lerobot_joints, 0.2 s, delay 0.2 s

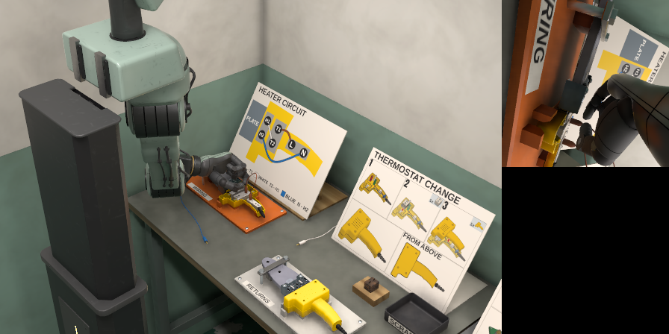R joints -54 30 40 -77 -79 32, 590 298 72, 36 -86 -36, 93 37 3, 1, tips 20 41 129, 25 68 131, 8 54 75, -14 52 68. Torso joints 739. Camera -675 -1139 1396, 56 62 -55, 74 -67 -1
{"j1.pos": -54.5, "j2.pos": 30.0, "j3.pos": 40.2, "j4.pos": -77.2, "j5.pos": -78.6, "j6.pos": 32.4, "grip.pos": 0, "thumb_x.pos": 20.2, "thumb_y.pos": 41.5, "thumb_z.pos": 128.8, "index_x.pos": 24.8, "index_y.pos": 68.4, "index_z.pos": 130.9, "middle_x.pos": 8.3, "middle_y.pos": 53.9, "middle_z.pos": 75.2, "ring_x.pos": -13.9, "ring_y.pos": 51.9, "ring_z.pos": 67.6, "t1.pos": 738.6}

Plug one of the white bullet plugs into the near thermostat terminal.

{"j1.pos": -52.6, "j2.pos": 27.4, "j3.pos": 59.2, "j4.pos": -64.3, "j5.pos": -77.5, "j6.pos": 15.5, "grip.pos": 5, "thumb_x.pos": 21.8, "thumb_y.pos": 37.9, "thumb_z.pos": 128.7, "index_x.pos": 24.0, "index_y.pos": 74.7, "index_z.pos": 131.0, "middle_x.pos": 8.3, "middle_y.pos": 52.2, "middle_z.pos": 87.6, "ring_x.pos": -13.8, "ring_y.pos": 49.8, "ring_z.pos": 77.1, "t1.pos": 738.7}
